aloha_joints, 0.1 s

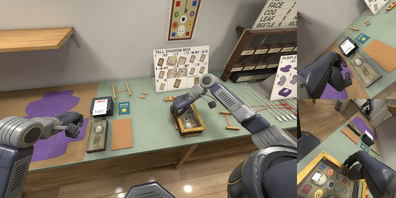R joints 61 63 -78 82 95 -87 -73, 459 -249 76, 0 -3 -100, 1 100 -3, 11, tips 15 40 125, 23 66 128, 4 66 127, -9 32 68, -20 34 62. L joints 76 42 -69 128 42 -95 15, 408 250 143, 0 0 -100, -99 15 0, 9, tips 18 -30 107, 18 -64 108, 7 -44 74, -10 -40 66, -22 -39 59. Torso joints 557. Base. Camera 111 -13 618, 67 -11 -74, -17 -99 0
[1.323, 0.729, -1.205, 2.226, 0.735, -1.653, 0.269, 0.09, 0.018, -0.030, 0.107, 0.018, -0.064, 0.108, 0.007, -0.044, 0.074, -0.010, -0.040, 0.066, -0.022, -0.039, 0.059, 1.073, 1.107, -1.357, 1.432, 1.666, -1.510, -1.271, 0.12, 0.015, 0.040, 0.125, 0.023, 0.066, 0.128, 0.004, 0.066, 0.127, -0.009, 0.032, 0.068, -0.020, 0.034, 0.062, 0.557, 0.000, 0.000, 0.000]

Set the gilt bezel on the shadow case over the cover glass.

[1.323, 0.729, -1.205, 2.225, 0.735, -1.653, 0.269, 0.09, 0.018, -0.030, 0.107, 0.018, -0.064, 0.108, 0.007, -0.044, 0.074, -0.010, -0.040, 0.066, -0.021, -0.039, 0.059, 1.062, 1.106, -1.358, 1.411, 1.670, -1.517, -1.284, 0.00, 0.016, 0.054, 0.120, 0.022, 0.060, 0.126, 0.004, 0.058, 0.124, -0.009, 0.032, 0.068, -0.019, 0.034, 0.062, 0.557, 0.000, 0.000, 0.000]
